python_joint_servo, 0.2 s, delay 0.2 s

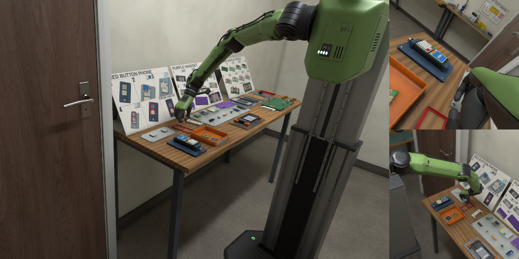R joints -56 65 56 40 57, 122 -608 53, 0 1 -100, 99 16 0, 7, tips 17 31 106, 18 63 108, 6 44 74, -10 40 66. Torso joints 836. Base. Camera 1046 276 584, -69 -60 -40, -68 72 10
arm.servo_j([-0.981, 1.126, 0.980, 0.705, 0.996])
arm.gripper.move(0.007)
arm.move_thumb(0.017, 0.031, 0.106)
arm.move_index(0.018, 0.063, 0.108)
arm.move_middle(0.006, 0.044, 0.074)
arm.move_ring(-0.010, 0.040, 0.066)
torso.move(0.836)
base.move(0.000, 0.000, 0.000)

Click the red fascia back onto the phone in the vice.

arm.servo_j([-0.985, 1.130, 0.981, 0.707, 1.000])
arm.move_index(0.018, 0.062, 0.108)
arm.move_middle(0.006, 0.044, 0.075)
arm.move_ring(-0.010, 0.040, 0.067)
torso.move(0.789)
